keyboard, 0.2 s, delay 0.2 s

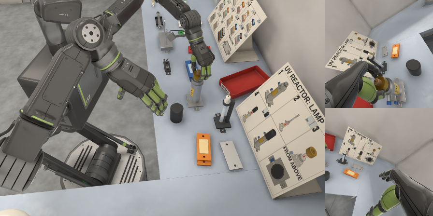R -56 521 441, 0 100 0, 97 0 -25, 96, tips 15 -12 123, 21 106 124, 4 106 125, -13 107 122, -28 104 102. L 150 765 788, -1 100 -1, -56 1 83, 33, tips 14 -21 124, 24 -70 126, 6 -70 125, -10 -43 56, -22 -42 51. Base. Camera 937, 0 78 62, 100 0 0

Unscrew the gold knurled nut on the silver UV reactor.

L> q17 x15 thumb 1 0 -1 middle 0 1 0
